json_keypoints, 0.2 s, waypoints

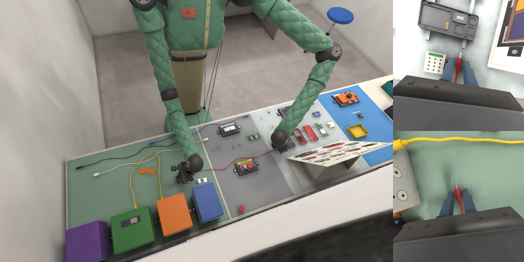R 772 -187 838, 5 -43 -90, -99 -14 1, 22. L 676 471 838, -6 44 -90, 99 14 0, 22. Base. Camera 1081 -189 1949, -47 12 -87, 17 98 5
{"right": {"points": [765.5, -135.6, 945.9, 792.8, -184.4, 837.7, 751.0, -190.2, 837.9]}, "left": {"points": [683.0, 418.8, 946.0, 696.4, 474.0, 838.2, 654.7, 468.0, 838.2]}, "base": [0.0, 0.0, 0.000]}

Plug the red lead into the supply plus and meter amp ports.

{"right": {"points": [765.5, -135.2, 945.0, 782.9, -185.7, 837.0, 763.0, -188.5, 837.0]}, "left": {"points": [683.7, 418.3, 945.0, 686.9, 471.9, 837.3, 666.9, 469.1, 837.1]}, "base": [0.1, -0.1, 0.000]}
